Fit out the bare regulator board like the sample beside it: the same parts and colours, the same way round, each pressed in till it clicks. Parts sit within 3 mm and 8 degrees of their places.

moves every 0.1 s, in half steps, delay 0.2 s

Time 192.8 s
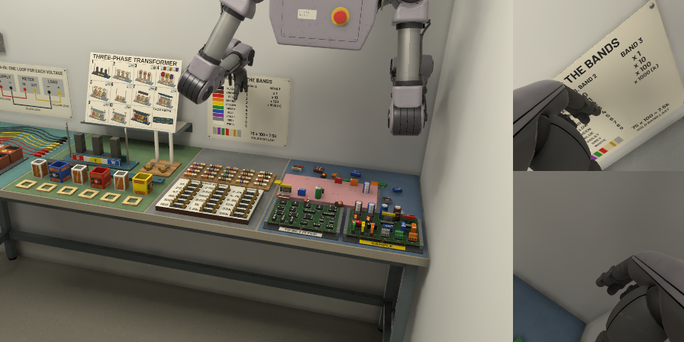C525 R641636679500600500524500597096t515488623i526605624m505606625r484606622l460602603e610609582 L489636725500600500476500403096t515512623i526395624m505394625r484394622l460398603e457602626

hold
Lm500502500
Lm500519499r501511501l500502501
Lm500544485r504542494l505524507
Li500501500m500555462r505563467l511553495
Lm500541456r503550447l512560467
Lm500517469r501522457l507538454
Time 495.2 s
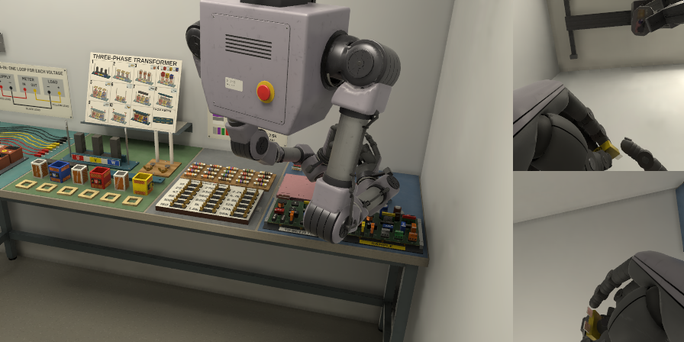C525 R586633606460430559560528575022t515521624i523573626m505544566r488541559l473539553e547640493 L582633610567464435516592465000t514462623i521446625m505446625r488457556l472461551e501635592

R513518485500498500500m500499505l500499503
R523524483497494493500
R531526486492490488500r500500501l500500501
R535522491491486484500 Lt508462478i498522489m500520487l500499500
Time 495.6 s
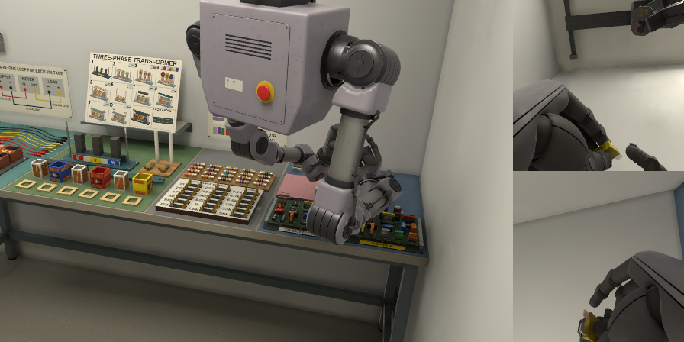C525 R587635604460430559560528575023t515520624i523573626m505544573r489540565l473538559e549640491 L582633610567464435516593465000t514462623i521446625m505446625r488457556l472461551e501635592

R534520493490486483500
R521510497494490487500
R506504499
hold
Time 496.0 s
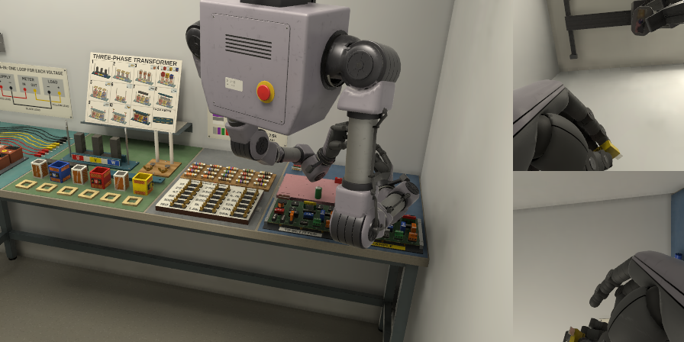C525 R594640602447438558556526578023t515520624i523573626m505543574r489540566l473538559e562641489 L583633610567464435516593465000t515462623i521446625m505447625r488457556l472460551e501635592

hold
L500500500
hold
hold
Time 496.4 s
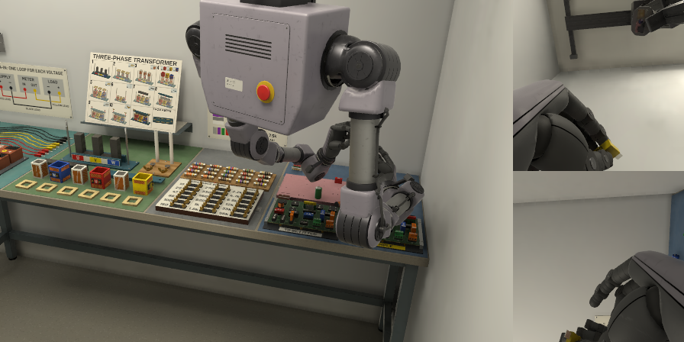C525 R594641602445440558555526579023t515520624i523573626m505543574r489540566l473538559e564641489 L582633610567464435516592465000t516461623i521446625m505447625r488457556l472460551e501635592

R498498501
hold
hold
hold
R487504501498498486500 L487508506503496512500
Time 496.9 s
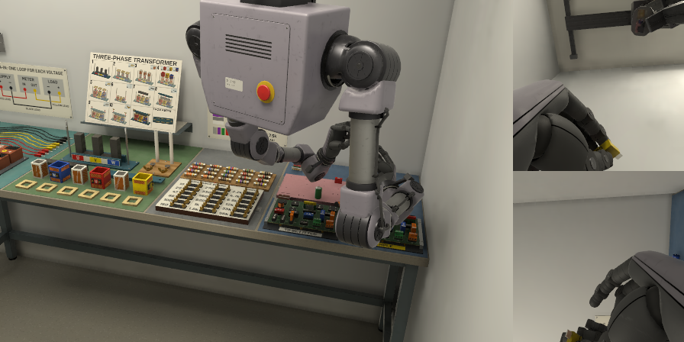C525 R594641602445440558555526579023t515520624i523573626m505543574r489540566l473538559e564641489 L582633610567464435516592465000t516461623i521446625m505447625r488457556l472460551e501635592

R474508501497496469500 L473514512507492525500
R467512499496494462500 L462518513509490531500
R471512500495494465500 L465516514509490529500t505462478i498523488m500519488
R478512499495494465500 L469516514509490529500
